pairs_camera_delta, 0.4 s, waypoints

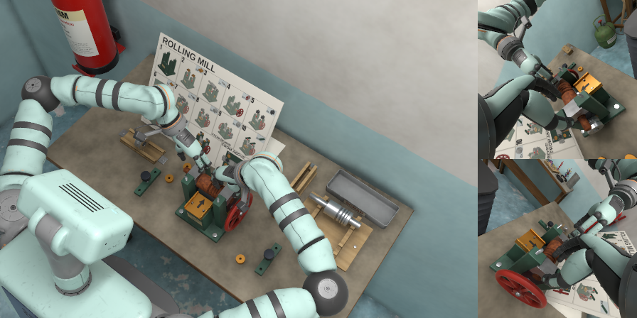R -31 78 1305, 1 51 86, -81 -51 31, 37, tips 12 15 104, 18 64 105, 3 64 105. L -120 11 1320, 1 51 86, -83 -48 29, 45, tips 13 -10 104, 18 -68 105, 3 -68 105. Base. Camera 1335, -1 -51 -86

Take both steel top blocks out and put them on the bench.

R: position x=+0 y=+7 z=+13 rotation rx=+0.1 ry=-0.2 rz=-0.3 grip=+1 thumb thumb_x=+0 thumb_y=-1 thumb_z=+0 index index_x=+0 index_y=+0 index_z=+0 middle middle_x=+0 middle_y=+0 middle_z=+0 | L: position x=+4 y=+21 z=+30 rotation rx=+0.0 ry=+1.0 rz=+1.5 grip=+1 thumb thumb_x=+0 thumb_y=+0 thumb_z=+0 index index_x=+0 index_y=+1 index_z=+0 middle middle_x=+0 middle_y=+0 middle_z=+0 | base forward=+0 left=+0 turn_left=+0.0
